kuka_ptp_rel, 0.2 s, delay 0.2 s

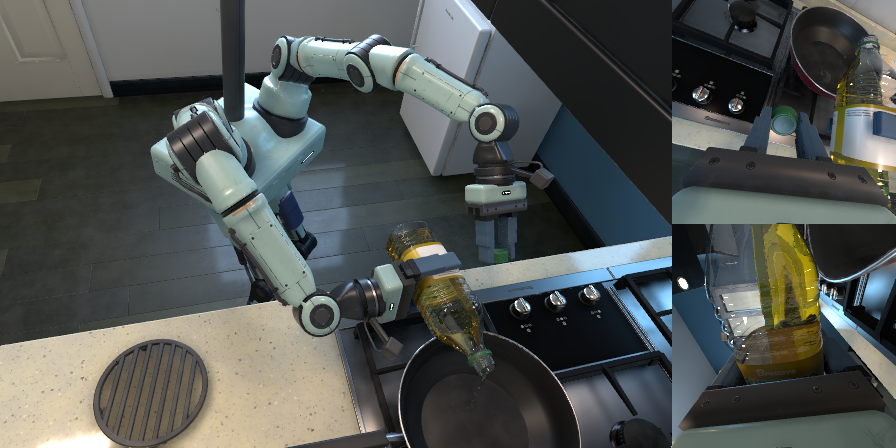R joints 33 35 11 83 81 66 133, 560 -247 1068, 64 77 0, 7 -6 -100, 81. L joints -38 63 -40 32 38 56 154, 617 -149 1074, 46 -50 -74, -62 -77 14, 35. Torso joints 327. Camera 583 -732 1702, -28 58 -76, 85 52 8

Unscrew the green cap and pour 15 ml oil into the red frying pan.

R: GRIP(78.2)
L: GRIP(29.5)
